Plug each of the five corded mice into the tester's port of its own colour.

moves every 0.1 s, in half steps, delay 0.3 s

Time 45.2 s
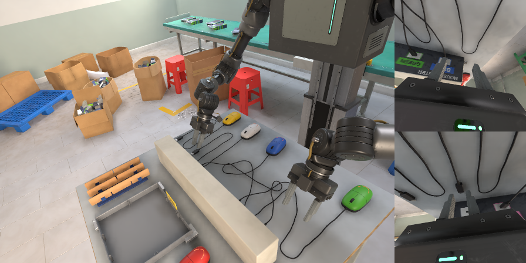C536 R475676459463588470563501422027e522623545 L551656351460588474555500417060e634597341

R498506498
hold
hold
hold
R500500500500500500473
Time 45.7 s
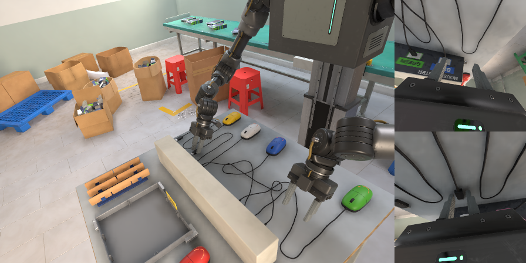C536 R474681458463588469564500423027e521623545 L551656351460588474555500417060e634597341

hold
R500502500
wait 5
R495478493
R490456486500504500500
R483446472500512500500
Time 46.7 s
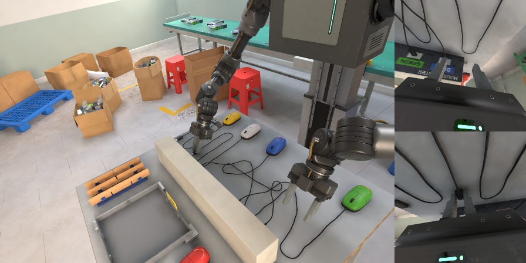C536 R474681458463588469564500423017e521623545 L551656351460588474555500417060e634597341

R482460464500516500500
R478474463500514500500
R477486473500510500500
R477494481
R480498488
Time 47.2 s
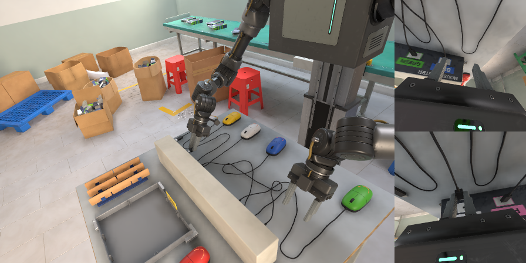C536 R470672452460588472557500418017e521624535 L551656351460588474555500417060e634597341

R486500489
R489500492
R493500495
hold
hold
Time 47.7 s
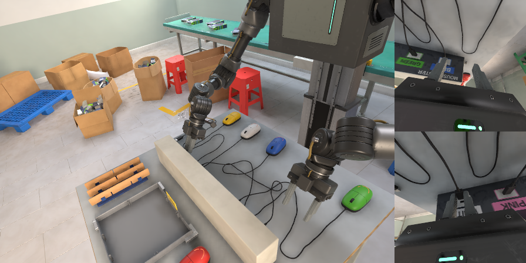C536 R466671448460588473555500417017e518623530 L551656352460588474555500417060e634597341

hold
R498500500
R494500497
R491498496
R491498494
R491498494
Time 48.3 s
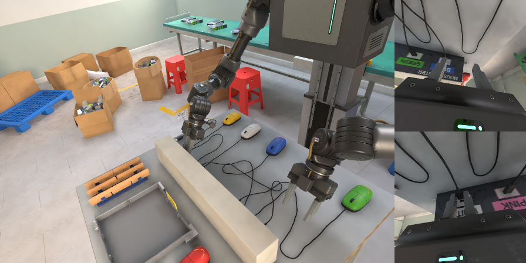C536 R465671448460588473555500417017e518622530 L551656351460588474555500417060e634597341

R491500494
R489500494
R487500492
R485500491
R484500489
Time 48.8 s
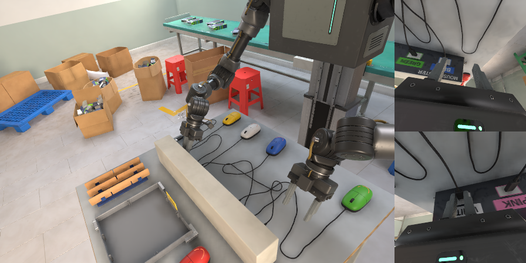C536 R463671447460588473555500417017e516622528 L551656352460588474555500417060e634597341

R483500491
hold
hold
hold
R494500497e491496506
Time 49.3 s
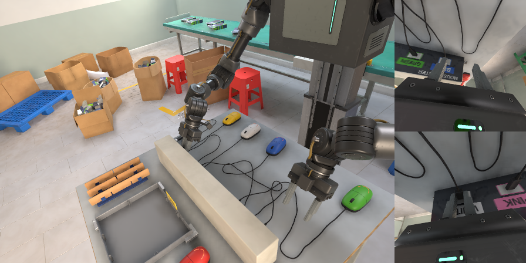C536 R462671446461588474555500417017e516621527 L551655352460588474555500417060e634597341

R500500500498500502514
R502500502500500502510
hold
hold
R502494502
R505476517498498500500
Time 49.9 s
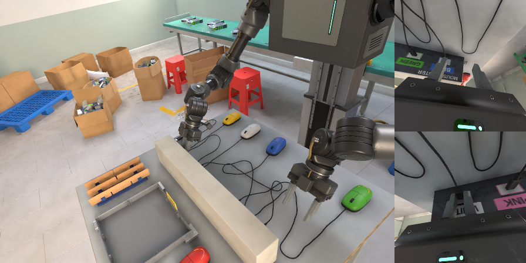C536 R462671446460588474555500417023e515621528 L551656351460588474555500417060e634597341

R505458538498496500500
R500464573500494500500
R493484600502492500500
R488500616502490498500e509492583
R484504619500490498500e503484594
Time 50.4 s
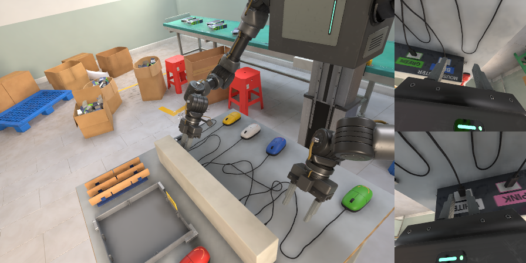C536 R463666451460587472557499418027e519623531 L551656351460588474555500417060e634597341

R484508619500490500500
R485514613500492500500
R484524595
R482534572500498500500
R484536540
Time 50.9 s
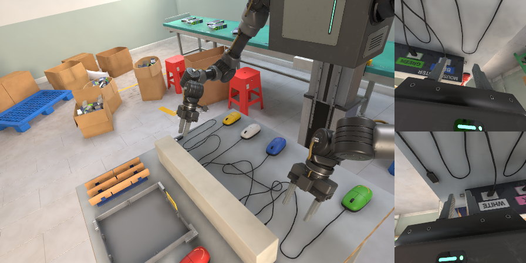C536 R459666479463588469563500423027e521620553 L551656352460588474555500417060e634597341

R484530511
R489520494
R493512493
R496504497
hold
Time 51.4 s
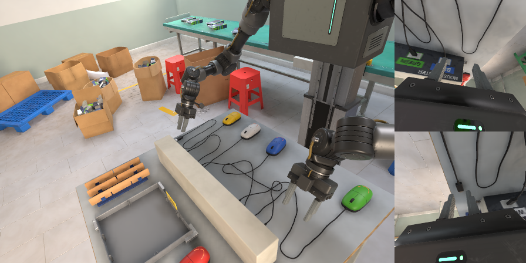C536 R455673491463588469565500424027e523619560 L551656352460588474555500417060e634597341

hold
hold
R495518495
R490534490
R490536490
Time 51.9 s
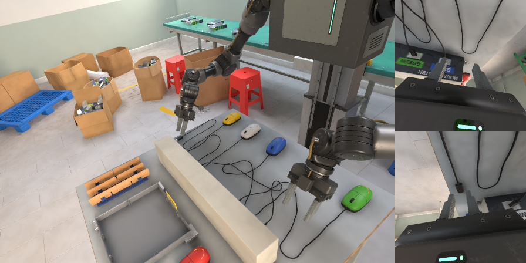C536 R455674490463588469564500424027e523619559 L551656352460588474555500417060e634597341

R493524495502498500500
R496514497
R498508498
hold
R500500500
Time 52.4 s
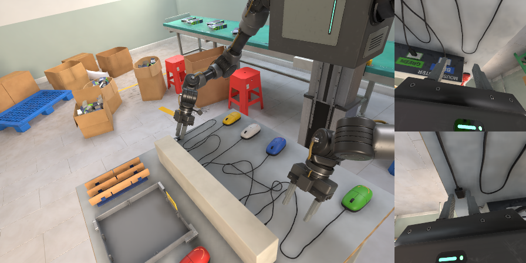C536 R453681488464588469565500424027e523620557 L551656351460588474555500417060e634597341

hold
R500500502500500500473
hold
hold
hold
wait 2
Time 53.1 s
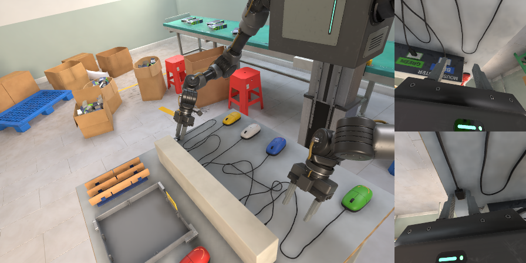C536 R452681488464588469565501424022e523620557 L551656351460588474555500417060e634597341

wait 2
R503468494
R509438485
R518420469500502500500
R530428449
R542452427500502498500
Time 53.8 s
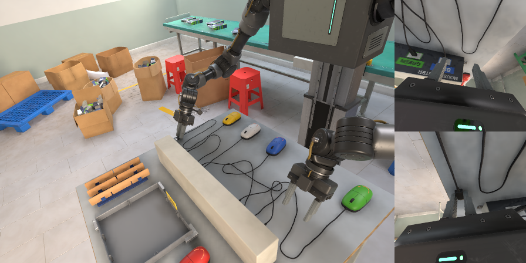C536 R453675487463588469565501424017e522619557 L551656352460588474555500417060e634597341

R550478410500504498500
R558496399
R558498399500504500500
R558498399500504500500
R555496401500506500500
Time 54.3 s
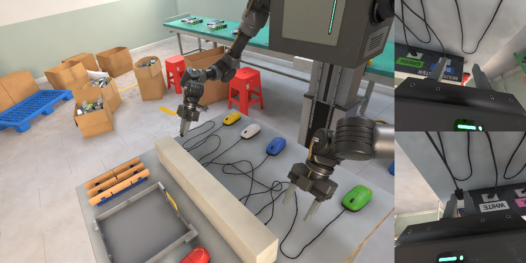C536 R464665470463588470563500422017e521623543 L551656351460588474555500417060e634597341

R558498399500506500500
R557498401
R557498403500504500500
R557498403498504500500
R557498401498504500500
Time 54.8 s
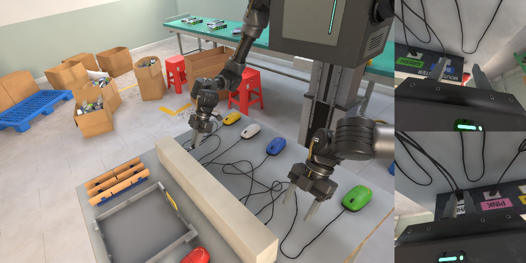C536 R478665445462588472559500420017e525627525 L551656351460588474555500417060e634597341

R555500402500504500500
R557504401500504500500
R555510402
R552520410498502500500
R543530421e485468430
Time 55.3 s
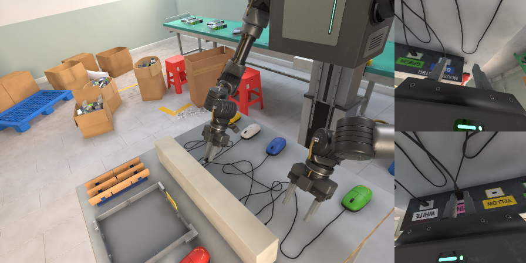C536 R492665421461588474556500417017e522624508 L551656351460588474555500417060e634597341

R525528442
R504516458500500500500
R488508475
R485502483
R483500491
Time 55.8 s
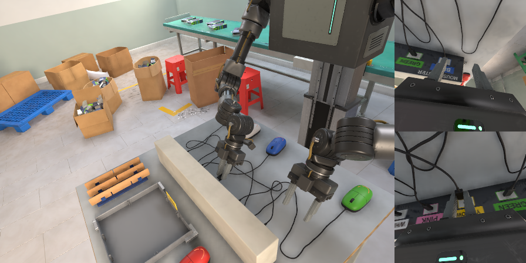C536 R500671403460588474555500417017e519617493 L551656351460588474555500417060e634597341

R487498492
hold
hold
hold
R500500502
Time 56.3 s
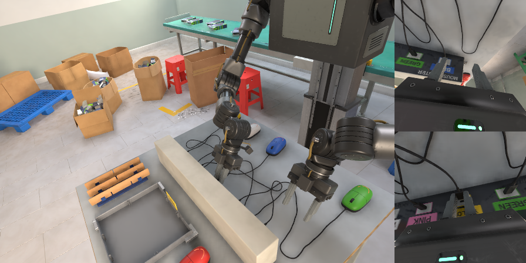C536 R497671400460588474555500417017e518615490 L551656351460588474555500417060e634597341

R496500499
R493500497
R491500494
R491500494
R491498492
R489500494
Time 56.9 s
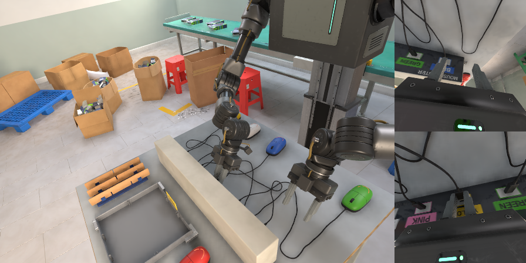C536 R496671399460588474555500417017e518614489 L551656351460588474555500417060e634597341

R487500492
R485500491
R483498491
R482500488
hold
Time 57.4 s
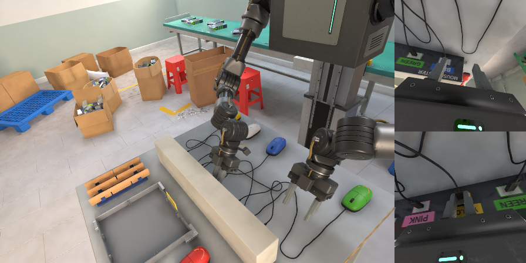C536 R495671398461588475555501417017e518613487 L551655352460588474555500417060e634597341

hold
hold
hold
R494500497
R500500500498500502514
R500500500498500502510
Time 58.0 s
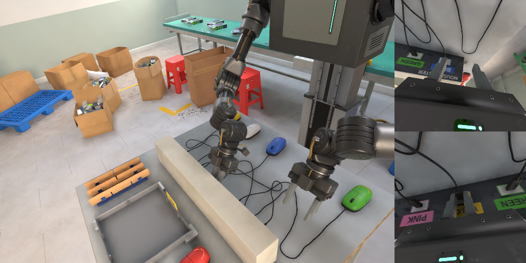C536 R494671398461589475555501417017e518613487 L551655352460588474555500417060e634597341

hold
hold
R504494503
R509476508
R518456514500500500515
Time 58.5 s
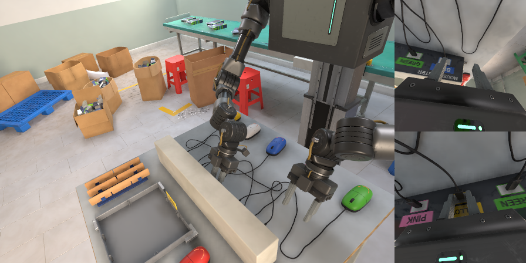C536 R494671398461588474555500417027e518613487 L551656351460588474555500417060e634597341

R538446525
R558448537500500500528
R567458543
R564466540500500500508
R551476532
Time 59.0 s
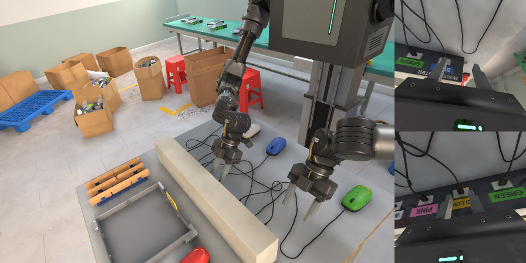C536 R499663401461588474556500417045e520616490 L551656351460588474555500417060e634597341

R534484523
R518492514
hold
R502498500
hold
